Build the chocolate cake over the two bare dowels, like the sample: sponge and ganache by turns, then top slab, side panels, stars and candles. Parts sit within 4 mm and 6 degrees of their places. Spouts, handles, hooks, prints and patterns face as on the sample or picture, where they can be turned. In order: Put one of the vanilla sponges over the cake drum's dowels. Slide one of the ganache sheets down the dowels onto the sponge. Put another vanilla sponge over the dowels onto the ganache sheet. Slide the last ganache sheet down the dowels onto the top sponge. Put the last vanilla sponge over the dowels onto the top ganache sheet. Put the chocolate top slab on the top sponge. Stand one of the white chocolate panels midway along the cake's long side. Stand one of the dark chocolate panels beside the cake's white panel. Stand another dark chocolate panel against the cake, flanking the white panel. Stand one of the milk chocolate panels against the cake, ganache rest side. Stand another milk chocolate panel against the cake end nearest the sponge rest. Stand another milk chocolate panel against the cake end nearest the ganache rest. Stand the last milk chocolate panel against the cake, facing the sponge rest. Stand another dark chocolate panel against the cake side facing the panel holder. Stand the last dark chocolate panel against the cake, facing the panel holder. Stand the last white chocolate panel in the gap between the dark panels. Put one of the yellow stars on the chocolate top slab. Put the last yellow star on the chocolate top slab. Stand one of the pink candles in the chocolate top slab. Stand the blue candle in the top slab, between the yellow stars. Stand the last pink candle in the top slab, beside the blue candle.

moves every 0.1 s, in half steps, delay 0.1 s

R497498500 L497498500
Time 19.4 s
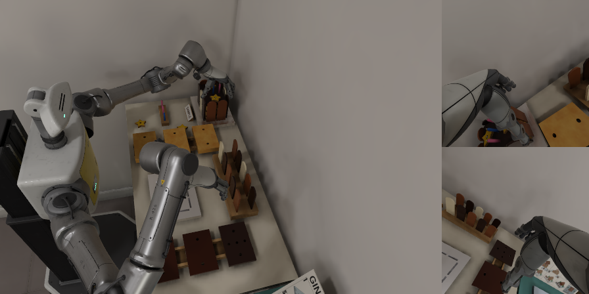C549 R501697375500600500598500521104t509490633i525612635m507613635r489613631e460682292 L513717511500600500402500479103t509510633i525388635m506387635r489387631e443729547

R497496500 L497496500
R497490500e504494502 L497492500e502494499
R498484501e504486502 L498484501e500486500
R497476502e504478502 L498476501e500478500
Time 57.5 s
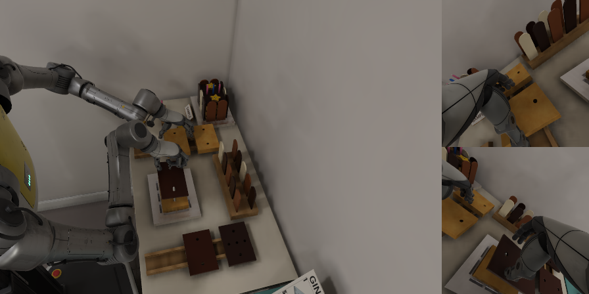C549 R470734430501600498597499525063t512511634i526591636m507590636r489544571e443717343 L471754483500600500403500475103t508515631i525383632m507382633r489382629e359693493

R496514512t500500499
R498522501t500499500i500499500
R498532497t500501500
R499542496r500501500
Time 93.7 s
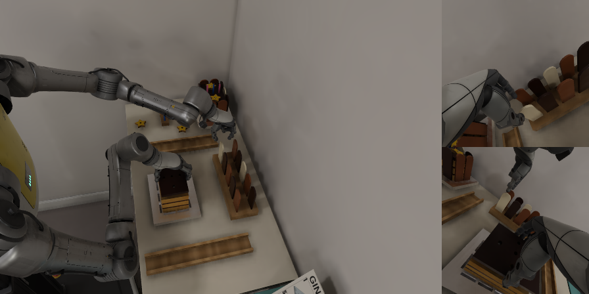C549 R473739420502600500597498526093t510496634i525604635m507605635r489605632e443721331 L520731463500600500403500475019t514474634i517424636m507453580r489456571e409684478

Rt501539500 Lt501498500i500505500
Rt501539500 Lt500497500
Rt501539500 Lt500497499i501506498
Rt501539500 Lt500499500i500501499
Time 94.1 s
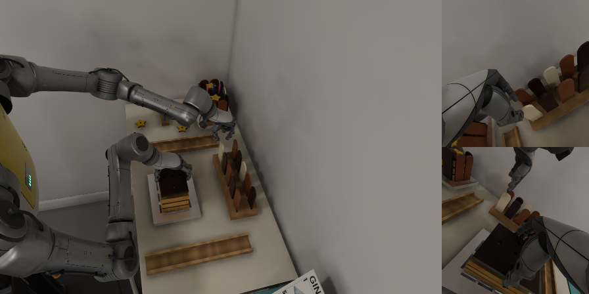C549 R473739420502600500597498526093t510496634i525604635m507605635r489605632e443721331 L520731463500600500403500475011t515469634i517431636m507453580r489456571e409684478

Rt501539500 Lt500499500i500502500
Rt501539500i498478501 Lt500492498i501509498m500500498r500500498
Rt501539500 Lt501483495i502518494m500500496r500500497
Rt501539500 Lt500501501i499497501m500500501r500500501
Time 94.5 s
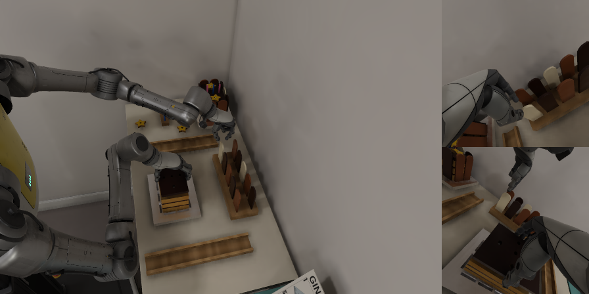C549 R473739420502600500597498526093t510496634i525604635m507605635r489605632e443721331 L520731463500600500403500475002t516464633i518438634m507453579r489456570e409684478

Rt501539500 Lm500500502r500500502
Rt501539500
R498502497t501539500 Lm500500501
R498508497t500539500
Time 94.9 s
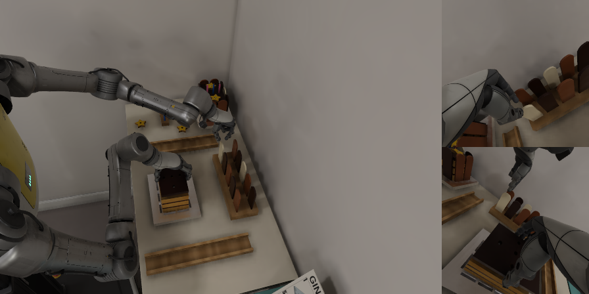C549 R473739420502600500597498526093t510496634i525604635m507605635r489605632e443721331 L520731463500600500403500475008t516467634i516433636m507453580r489456571e409684478

R499514498t500539500 L499504498i500499500
R499516498t500539500 L499512498
R498516497t500539500 L498524497
R498516497t500535500i499481501m500490500r500495501 L498534497t500498500i500501500e501508492
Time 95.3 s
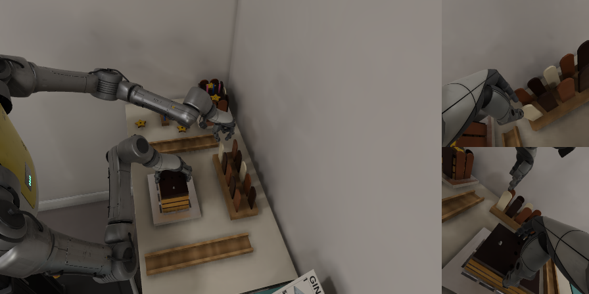C549 R473743420502600500597498526093t510496634i525604635m507605635r489605632e442721330 L520733463500600500403500475009t516467635i517432636m507453580r489456572e409685477

R499508498t500516502i499491501m500496500r500498500 L498534497i500502499
Rt500499500i500501500m500501500r500501500 L499524498t501490497i501509497m500500498r500500498
L500514497t500498500i500502500m499500500r500501500
Rm500501500r500501500 Lt500494498i500504499m500500499r500500499
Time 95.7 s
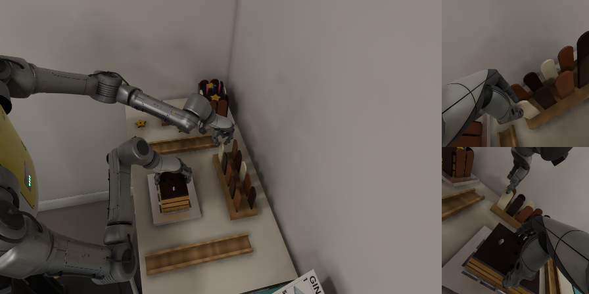C549 R473744420502600500597498526097t509493633i525606635m507606635r489606631e442722330 L520739463500600500403500475001t517462633i517438634m507453579r489456571e409687476

Rt500501500i500500501m500501500r500501500 Lt501487496i502511496m500500497r500500498
Rt500500501i500501500m500502500r500502500 L496498498t500501501i500499501m500500501r500500501
Rt499496499i500502501m500506500r500506500 Lt499503501i499497501r500500501
Rt499492497i500511497m500509498r500510498 Lt500491496i501510496m500501500r500500499
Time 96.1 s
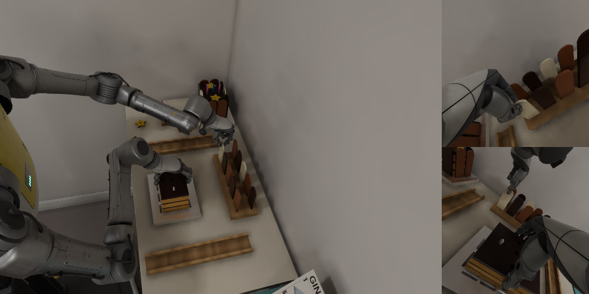C549 R473745420502600500597498526101t509491633i525608635m507608635r489608632e442722330 L520740463500600500403500475000t517460633i518438634m507453579r489457570e408687476

Rt499489495i500511496m500509497r500509497 L499498498t503474489i505525489m500500496r500500497
Rt499494497r500506497 Lt504469485i506529485r500500497
Rt500499499i500503498 Lt503471486i505527486m500500497r500500497
Lt503472486m500500497r500500497
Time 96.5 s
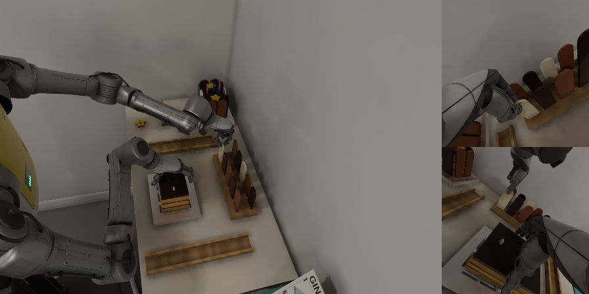C549 R473745420502600500597498526104t508481629i525615634m507618633r489618629e442722330 L520740463500600500403500475000t517457632i518441633m507453576r489457568e408687476

Ri500503498 Lt503472486m500500497r500500497
Rt500501500 Lt503472487m500500497r500499497
Lt503472487m500500497r500499497
Lt503472487m500500497r500499497
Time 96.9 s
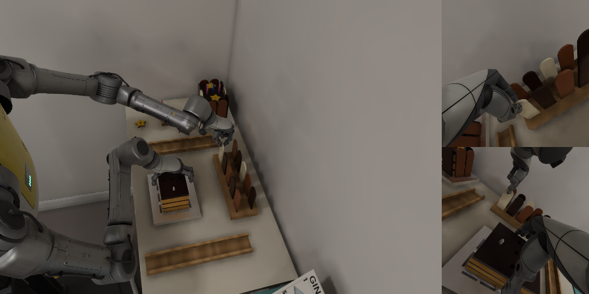C549 R473745420502600500597498526104t508484630i524614634m507618632r489619628e442722330 L520740463500600500403500475000t518457632i519441634m507453573r489456564e408687476

Lt503473486i505527485m500500497
Lt503473486m500500497r500499498
Lt503473486m500499498
Lt503473487m500499498r500498499
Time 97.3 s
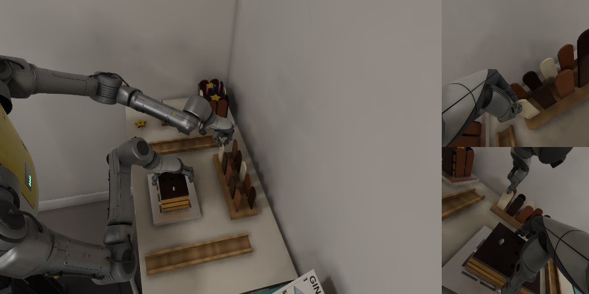C549 R473745420502600500597498526104t508484630i524614634m507618632r489619628e442722330 L520740463500600500403500475000t518457632i518441634m507452569r489455561e408687476

Lt503473487
Lt503473487
Lt503473487
Lt503473487
R498488497 Lt503473487
R498476497 Lt503473487
R503458498 Lt503473487
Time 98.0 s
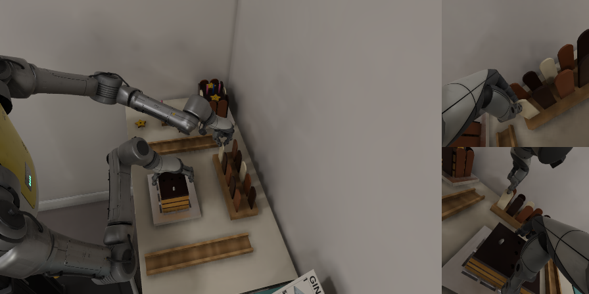C549 R473743420502600500597498526104t508484630i524614634m507618632r489619628e442722330 L520740463500600500403500475000t518457632i518441634m507452568r489453560e408687476

R511442495e524484517 Lt503473487
R538440488e537478511 L499488498t503473487
R569450480e546476499 L499474498t503473487
R589464474e554476489 L498460497t503473487
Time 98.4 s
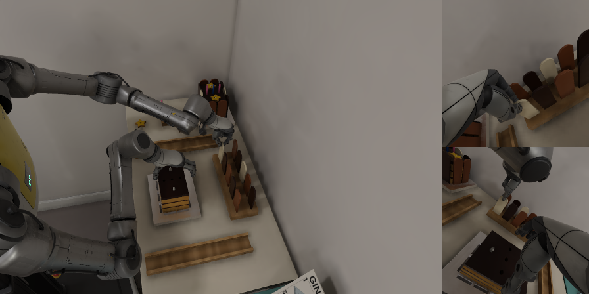C549 R478732419502600500597498526104t508484630i524614634m507618632r489619628e448718332 L520739463500600500403500475000t518457632i518441634m507452568r489453560e409686477

R600474471501502502500e556474482 L495450493t503473487
R606482469e565466474 L478454493t503473487
R607486471500500500500e564462472 L454468493t503473487
R605488472e554464476 L424486490t503473487
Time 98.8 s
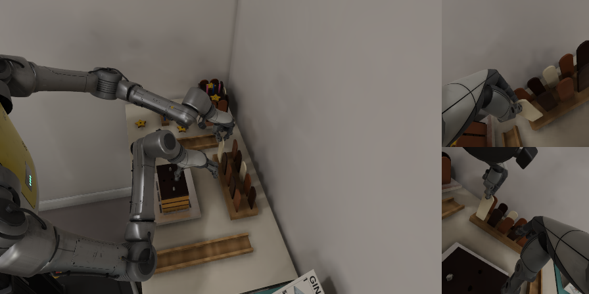C549 R500728414501600500597499525104t508484630i524614634m507618632r489619628e461711327 L517730463500600500403500475000t518457632i518441634m507452568r489453560e405684481

R605490475e548466481 L400494487499500498500t503473487
R599494474 L389498485t503473487
R593496476502502499500 L385502483500500500500t503473487
R571498479 L387504482t503473487
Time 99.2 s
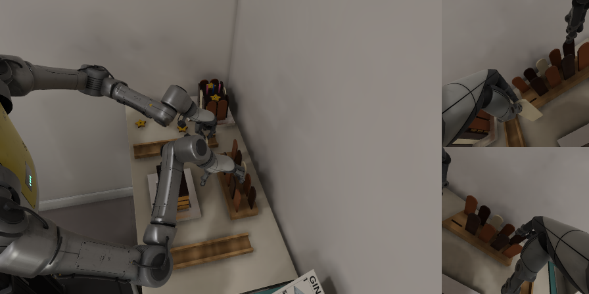C549 R522726409500600499597500525104t508484630i524614634m507618632r489619628e470705323 L497729460502600500403502475000t518457632i518441634m507452568r489453560e387689489

R547498484 L386506480500500500500t503473487
R523500491 L387506475t503473487e415512518
L386506470500502500500t503473487e417508514
R499498498500500500500 L390504465t503473486e421510506
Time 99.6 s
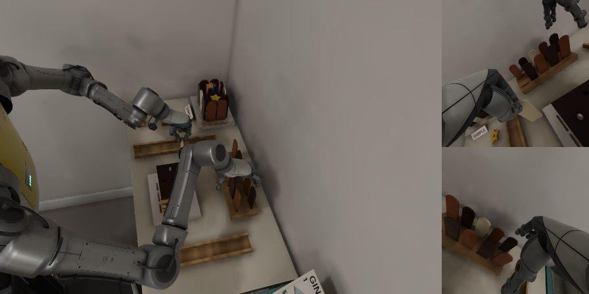C549 R532726406500600500597500525104t508484630i524614634m507618632r489619628e472703322 L473730456503600501403503475000t518457632i518441634m507452568r489453560e368693492

L394502457500500500500t503473486e428514499
L413504439t503473487
L437506422t503473487
L469508404t503473487
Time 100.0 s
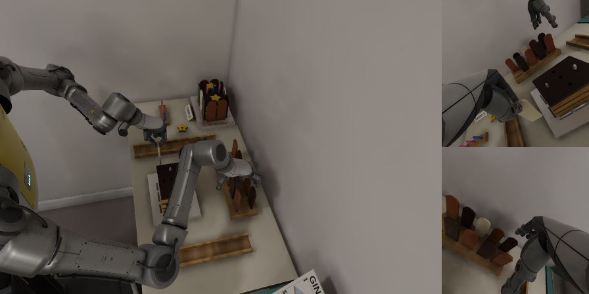C549 R531726406500600500597500525104t508484630i524614634m507618632r489619628e472703322 L454730446504600501403504475000t518457632i518441634m507452568r489453560e356698489

L497510392500500500500t503473487
L517510392t503473487e568554433
L526510401t503473487e573542437
L522506423t503473487
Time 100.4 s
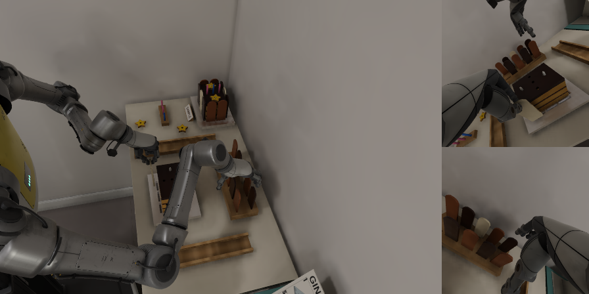C549 R532726406500600500597500525104t508484630i524614634m507618632r489619628e472703323 L454733424504600501403504475000t518457632i518441634m507452568r489453560e368709476

L516504450t503473487
L507502475t503473487
Lt503473487
Lt503473487
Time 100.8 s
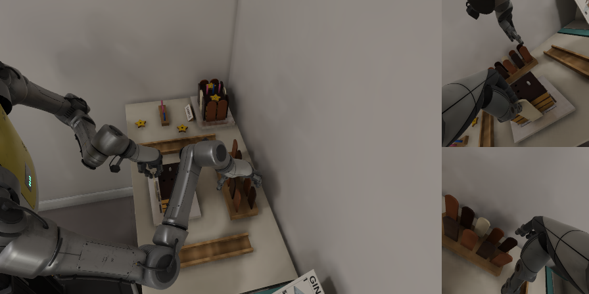C549 R532726406500600500597500525104t508484630i524614634m507618632r489619628e472703323 L457734415504600501403504475000t518457632i518441634m507452568r489453560e373712470

L497498500t503473487
Lt503473487
Ri500504498m500497500 L499498498502500499500t503473487
Rt500502501i497502499m499480498r499486502 Lt503473487i506528485
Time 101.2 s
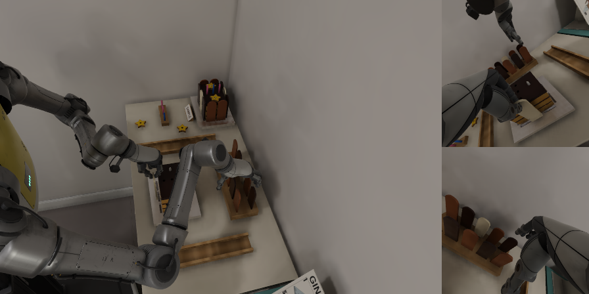C549 R532726406500600500597500525104t508484630i524614634m507618632r489619628e472703323 L457734415504600501403504475000t518457632i518441634m507452568r489453560e373712470

Rt500503502i494500499m498443481r498455496 Lt503473487
Rt500505503i493499500m499439461r500430467 Lt503473487
Rm502455456r501442449 Lt503473487
Rm502484472r502473450 Lt503473487
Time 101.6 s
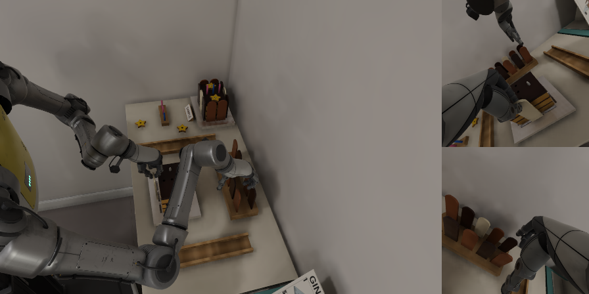C549 R532726406500600500597500524079t509488632i518611635m505556604r487556611e472703323 L457734415504600501403505475000t517457632i518441634m507452568r489453560e373712470

Rm501496489r501495473 Lt503473487
Rm500498493 Lt502473487
Rm500499494 Lt502473487
L502500499t502473487
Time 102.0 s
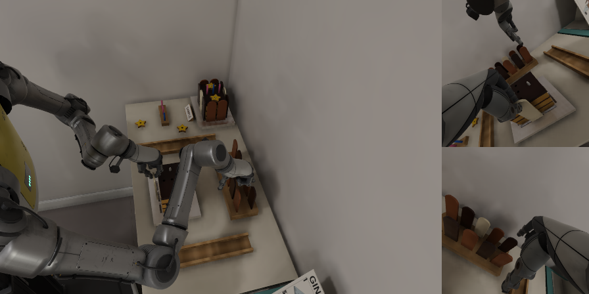C549 R532726406500600500597500525073t509490633i516612634m507547583r489543572e472703323 L457734415504600501403505475000t517457632i518441634m507452568r489453560e373712470

L506502501498500501500t502473487
L507504503498498501500t502473487
L507506503498498501500t502473487
L504508499t502473487
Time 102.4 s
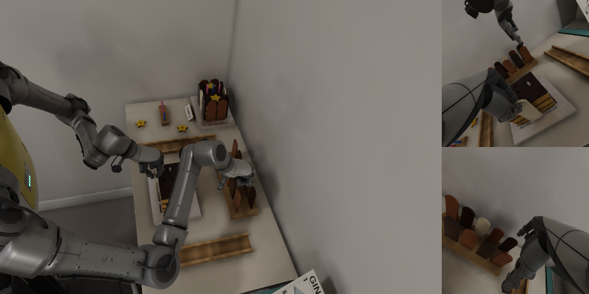C549 R532726406500600500597500525073t509490633i516612634m507547580r489543572e472703323 L458735416504600501404504474000t517457632i518441634m507452568r489453560e374712470

L502508499t502473487
L499508498t502473487
L497510500t502473487
Lt502473487
